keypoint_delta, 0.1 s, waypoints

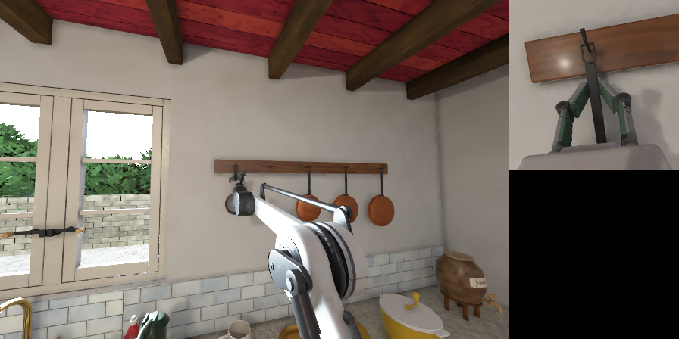R -109 -5 986, -22 -42 88, 97 0 24, 17. Base. Head -15 -3. Camera 1749, 0 -5 100, 100 0 0

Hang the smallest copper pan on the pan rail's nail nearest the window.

R500501500468500492532500508 B500500501 E501500
